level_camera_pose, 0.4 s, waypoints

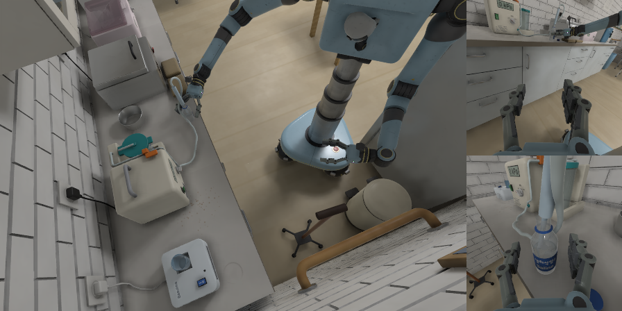R -313 907 679, -33 25 -91, -94 0 34, 84. L 294 951 473, -95 17 26, 24 -12 96, 68. Camera 1762, -9 89 44, 99 10 0
R422727420467525409406500534084 L573738368405517526524488596068

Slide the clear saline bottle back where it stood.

R422729420466529411407499536084
